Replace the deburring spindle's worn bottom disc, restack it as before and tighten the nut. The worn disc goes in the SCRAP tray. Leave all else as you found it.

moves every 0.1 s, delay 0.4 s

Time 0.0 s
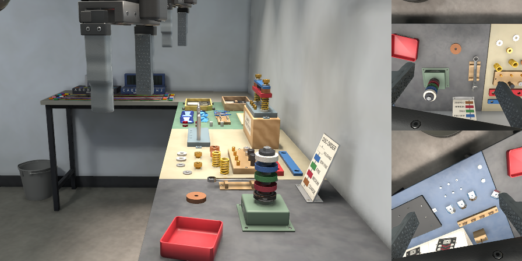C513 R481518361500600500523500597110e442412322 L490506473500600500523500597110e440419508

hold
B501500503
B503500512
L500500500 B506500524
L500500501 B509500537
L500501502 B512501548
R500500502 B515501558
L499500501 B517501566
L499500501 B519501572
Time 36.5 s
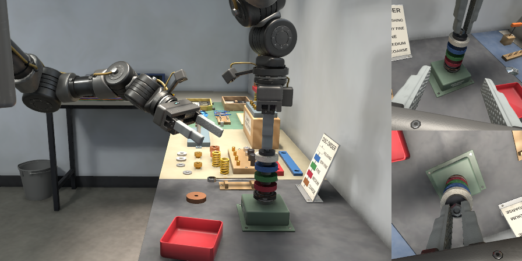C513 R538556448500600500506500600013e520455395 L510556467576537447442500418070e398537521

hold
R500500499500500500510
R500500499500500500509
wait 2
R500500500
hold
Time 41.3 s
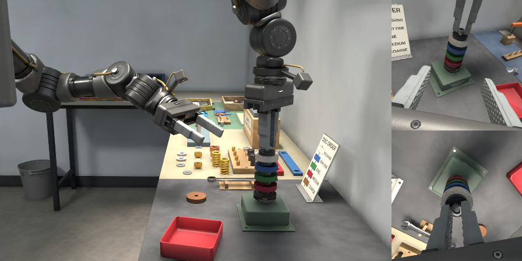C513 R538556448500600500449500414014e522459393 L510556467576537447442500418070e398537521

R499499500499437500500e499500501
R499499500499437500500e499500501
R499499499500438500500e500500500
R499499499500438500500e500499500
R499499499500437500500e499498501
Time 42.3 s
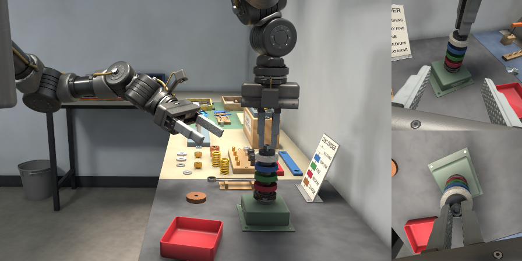C513 R538556448500600500600500505014e522458394 L510556467576537447442500418070e398537521

R500495499500473500500
R500496499
R500497500
hold
hold
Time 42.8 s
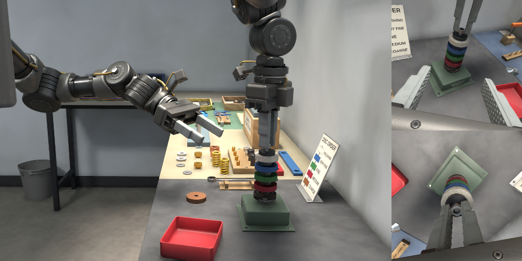C513 R538555448500600500552500585014e522458393 L510556467576537447442500418070e398537521

hold
R500491499 L506506496
R500484498500502500500 L512514491
R500485493500508500500 L521525484
R500495485500515500500 L526532481
R501503476500525500500 L531537478
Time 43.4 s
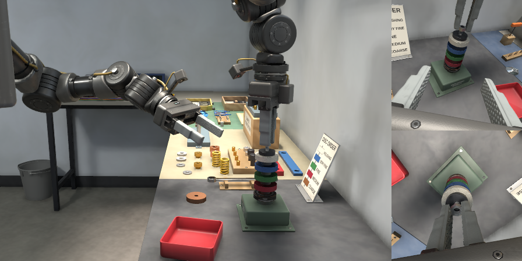C513 R538554448500600500551500586014e522457393 L510556467576537447442500418070e399538521

R501509468500533500500 L533537477
R500518462500540500500 L533530476
R500526459500543500500 L533521477
R500536461500541500500 L531511479
R500544466500537501500 L528506481
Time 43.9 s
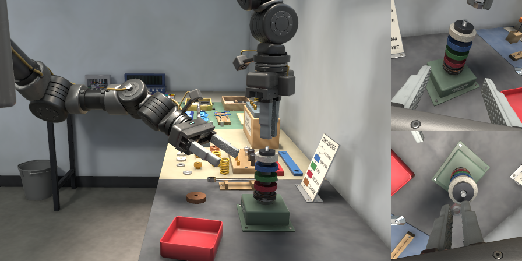C513 R538551441500600500571500571014e527456384 L523570459576537446442500418070e411544509

R500550469500534500500 L522502485
R500550471500532500500 L516501489
R500547475500527500500 L508500495
R499544480500521500500
R500538488500512499500
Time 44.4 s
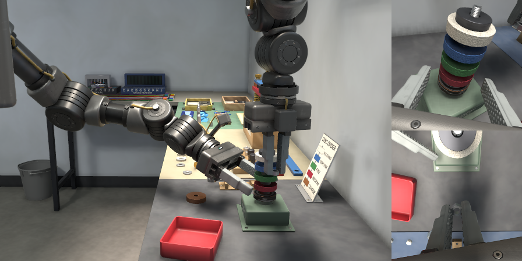C513 R537567423500600500599500510014e536471368 L538578448576537446442500418070e425544497

R499531495500505499500
R500522500
R500515501
R500509501
hold
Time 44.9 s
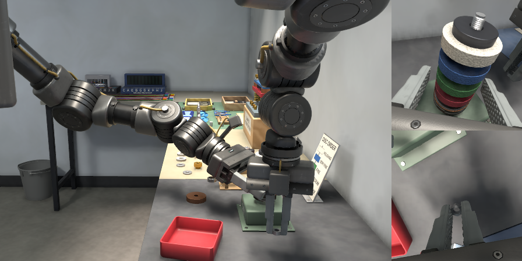C513 R538589413500600500597500474014e537487363 L541578446576537447442500418070e427544496

hold
hold
L500500501
R500499499500500500516 L501500501500500500460
L501500501500500500460
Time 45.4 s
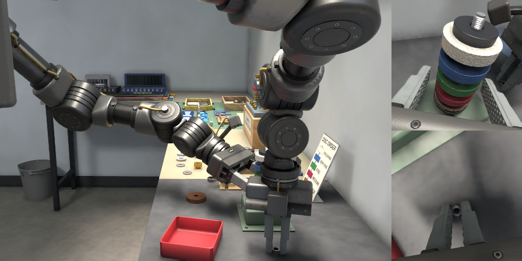C513 R537595413501600500596499474014e536490363 L541578446576537447442500418070e427544496

L500499500500500500460
hold
hold
hold
L500500500500500500460
L500500500500500500460
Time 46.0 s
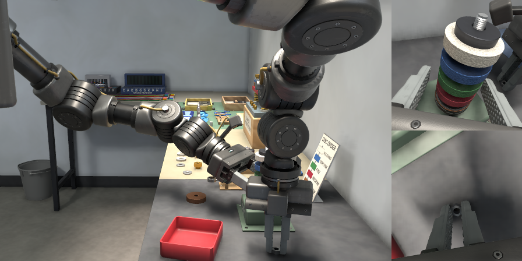C513 R537595413501600500596499474025e536490363 L541578446576537447442500418070e427543496

L500499500500500500490
L500493500500500500490
L500485500500500500490e499500502
L500474500
L499469500
L500465501
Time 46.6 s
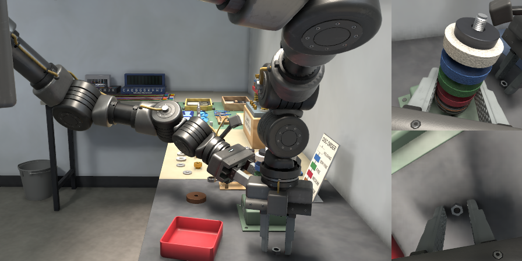C513 R537595413501600500596499474030e536490363 L541578446576538447442500418046e427543496

L500465500
L500464500
R500498500 L499465500
R500491500 L500466501
R500482502501500500500 L500467502
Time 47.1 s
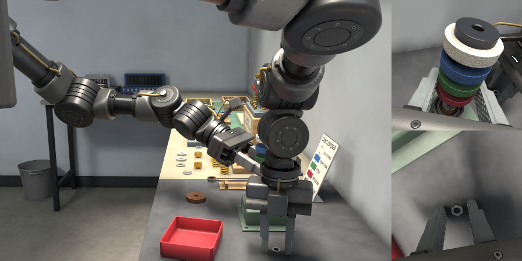C513 R538595413500600500596499474030e536490363 L541565446576538447443500418046e428540500

R499475509505498499500 L501474506
R499474515510496498534 L502482511
R499478521515494497500e505488482 L504491521
R500483524517493497500 L506498529
R499485525518493497500 L508503538
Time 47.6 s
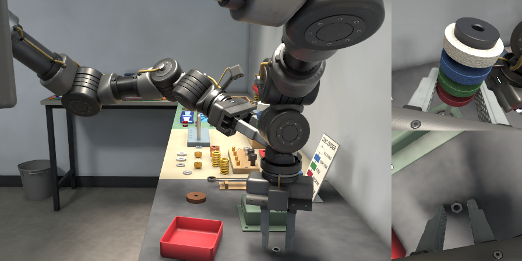C513 R538590414501600501597500474030e537486361 L541548447576538447443500418046e431534505

R499486526518493497500 L508505542
R498486527518493498500 L508505544e501490510
R498487528517494498500 L508505544
R499494532514495499500 L508505540
R500502536510496499500 L508504536
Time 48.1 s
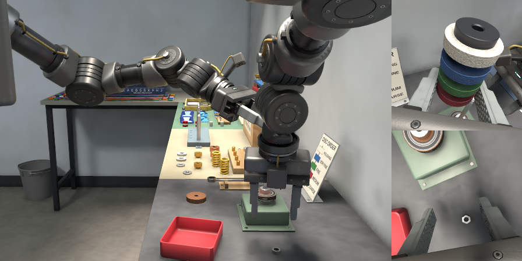C513 R537581425504596527599500484064e539483351 L544546460576537446442500418046e431528510

R501511535506498500500 L505503528
R501513531 L504502520
R501511524 L502501510
R501506517
R500503508
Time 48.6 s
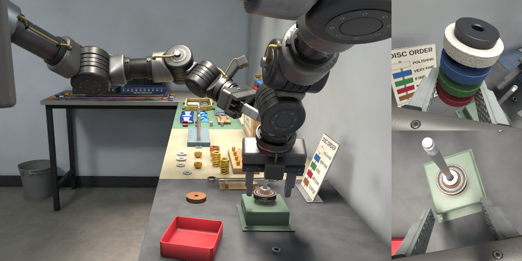C513 R537578440503587549600500493064e538489352 L548549480576537446442500418046e433522514

R500501503
hold
R500500500500500499460
R499500500500500499460
R499499500500500500460
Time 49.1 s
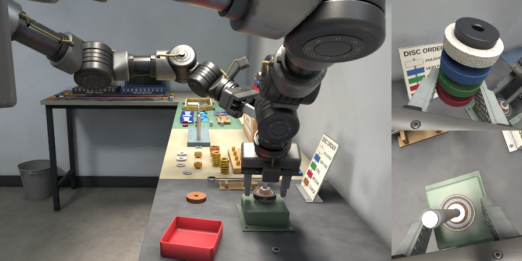C513 R538582449503587550600500493064e537492360 L549549484576538447442500418046e434520514

R500499499500500500460
R500499499500500500460
R500500499500500500490
R500500500500500500490
R500500500500500500490
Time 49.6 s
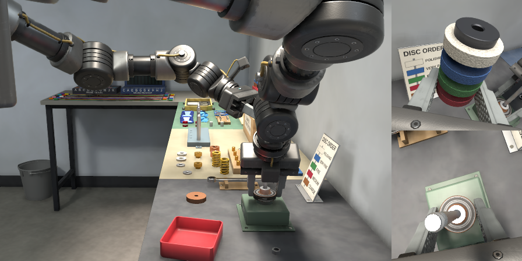C513 R538582449504587550600500493046e537492360 L549549484576538447442500418046e434520514

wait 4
R499491500
R499482500
R500470500
R500463499e504473498 L499499500
R500456499
R500453500
R499452500
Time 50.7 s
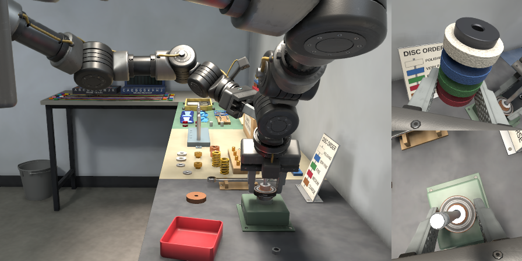C513 R538578450504587550600500493046e537489359 L549549484576538447442500418046e434520514

R499453500
R499458499
R499464499500499500500
R495476497500498500500
R492488494500496500500
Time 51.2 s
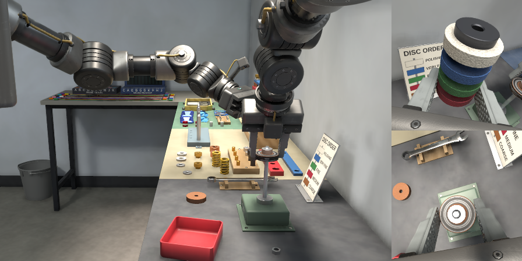C513 R538556450504587550600500493046e539473356 L549549484576537447442500418046e434520514

R486502489500493500500
R482513485500490500500
R476523480500487500500e503512484
R472528476500485501500e502514485
R469531473500484501500
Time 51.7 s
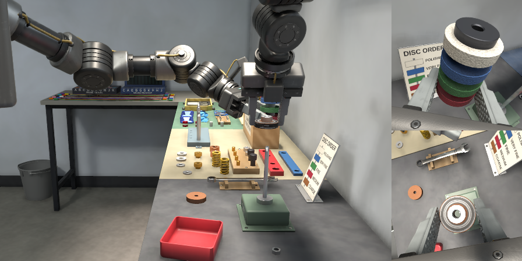C513 R536543448502587550600499497046e539467353 L549549484576537447442500418046e434520514

R467532472500483500500
R467531472500483500500
R467532472500483500500
R467532472500483501500
R468531473500483500500
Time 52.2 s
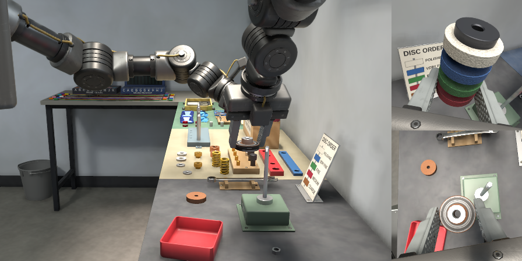C513 R523555437490587549598500521046e540474345 L549549484576538447442500418046e434521514

R471529475499485500500
R476524479499487500500
R482518484500490501500e499508497
R487512489500493501500e499506498
R493506494500497500500e499504500
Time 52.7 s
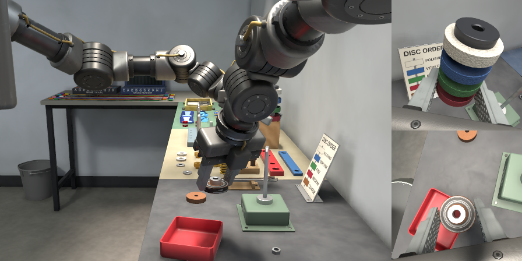C513 R506571423476587544588499548046e540485339 L549549484576538447442500418046e434521514

hold
hold
hold
R499507502
R497515504
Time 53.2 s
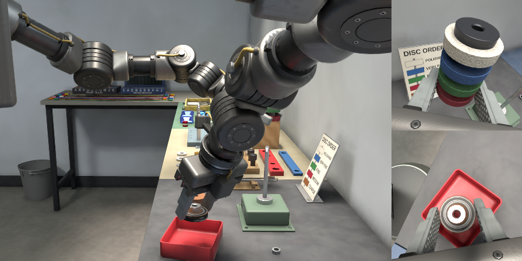C513 R499578417470587540581500559046e539489338 L549549484576538447442500418046e434520514

R496522504
R498524503
R499523500
R500519500
R500514500
